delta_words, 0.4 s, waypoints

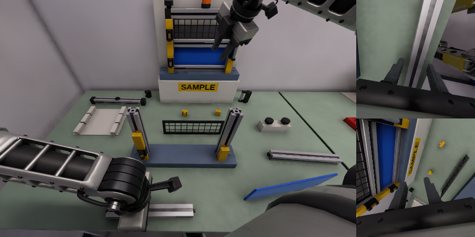R 137 164 481, -18 88 43, 44 46 -77, 37. L -90 442 89, 0 100 0, 1 0 -100, 52. Base. Head -22 45. Camera 479, 0 71 71, 100 0 0

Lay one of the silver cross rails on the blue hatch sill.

L down 19 tipaway 0 B500500500
